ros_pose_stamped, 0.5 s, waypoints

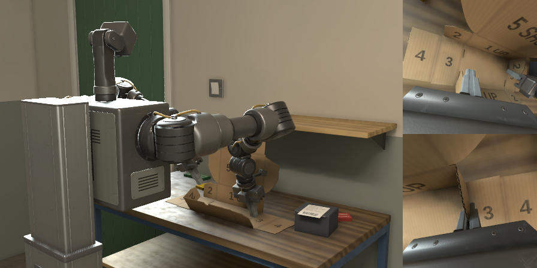R 608 -114 17, 35 1 -94, 3 -100 0, 3. L 570 123 107, 43 -26 -86, -1 -96 28, 0. Base. Camera -758 -1097 598, 73 66 -17, 67 -74 -1
right_pose: {position: {x: 0.6084, y: -0.1143, z: 0.0174}, orientation: {x: -0.984, y: -0.013, z: -0.179, w: 0.002}}
right_gripper: {position: 0.0027}
left_pose: {position: {x: 0.5698, y: 0.1226, z: 0.1071}, orientation: {x: 0.965, y: 0.029, z: 0.220, w: 0.141}}
left_gripper: {position: 0.0000}
base: {forward: 0.0000, left: 0.0000, turn_left: 0.000}

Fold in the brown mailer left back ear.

right_pose: {position: {x: 0.6079, y: -0.1146, z: -0.0014}, orientation: {x: -0.985, y: -0.016, z: -0.170, w: 0.001}}
right_gripper: {position: 0.0031}
left_pose: {position: {x: 0.6655, y: 0.1801, z: 0.0927}, orientation: {x: 0.933, y: 0.039, z: 0.344, w: 0.103}}
left_gripper: {position: 0.0004}
base: {forward: 0.0001, left: 0.0000, turn_left: 0.000}
